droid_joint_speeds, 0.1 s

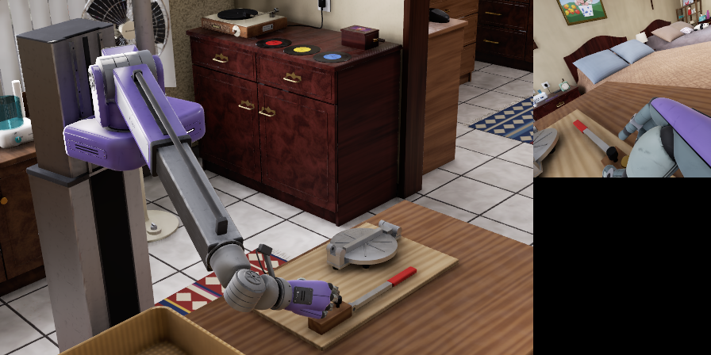R joints 28 72 311 65 -87 -41, 762 -155 102, -27 80 -54, 94 33 2, 20, tips 15 20 122, 15 74 123, 6 36 87, -8 31 79, -18 32 71. Torso joints 711. Base. Camera 1596 -1401 1054, -56 72 -41, 80 60 -4

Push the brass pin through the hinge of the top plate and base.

[0.03, -0.03, 0.012, 0.03, 0.02, 0.19, 0.79, 0.000, 0.000, 0.000, 0.000, 0.000, 0.000, 0.000, 0.000, 0.000, 0.000, 0.000, 0.000, 0.000, 0.000, 0.000, 0.000, 0.000, 0.000, 0.00]
